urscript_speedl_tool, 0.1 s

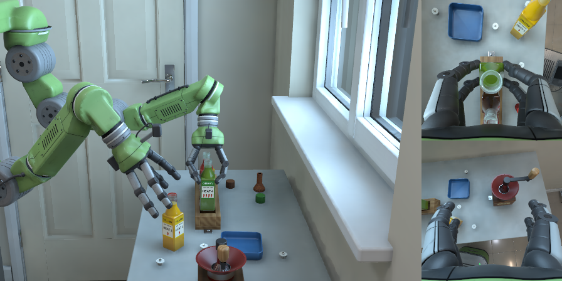R -97 479 1054, 61 79 -4, -6 0 -100, 126, tips 18 -74 147, 18 74 147, -18 74 147, -18 -74 147. L -5 583 1373, 0 92 -40, -100 0 -1, 35, tips 18 25 146, 18 -26 146, -18 -26 146, -18 25 146. Base. Camera 719, 0 32 95, 100 -1 0

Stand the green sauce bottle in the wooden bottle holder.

speedl(in_tool([0.000, 0.000, 0.000, 0.00, 0.00, 0.00]), a=5) # right
rq_move(0) # right
set_thumb([0.000, 0.000, 0.000]) # right
set_index([0.000, 0.000, 0.000]) # right
set_middle([0.000, 0.000, 0.000]) # right
set_ring([0.000, 0.000, 0.000]) # right
speedl(in_tool([-0.020, 0.002, 0.050, 0.00, 0.00, 0.00]), a=5) # left
rq_move(214) # left
set_thumb([0.000, 0.000, 0.000]) # left
set_index([0.000, 0.000, 0.000]) # left
set_middle([0.000, 0.000, 0.000]) # left
set_ring([0.000, 0.000, 0.000]) # left
set_base([0.000, 0.000, 0.00])
